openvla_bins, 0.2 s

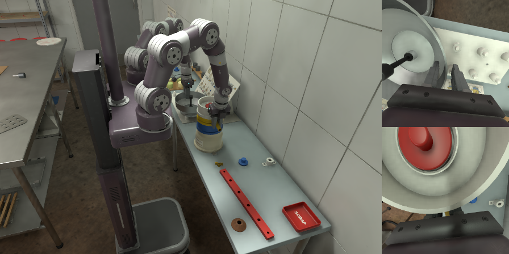R 126 -12 1215, -7 72 69, 96 -15 25, 19. L -27 -209 1645, 1 85 52, -29 -49 82, 32. Base. Camera 1688, 1 -81 -58

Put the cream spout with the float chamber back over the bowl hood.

128 129 129 127 128 128 103 128 129 128 128 128 128 0 128 128 128
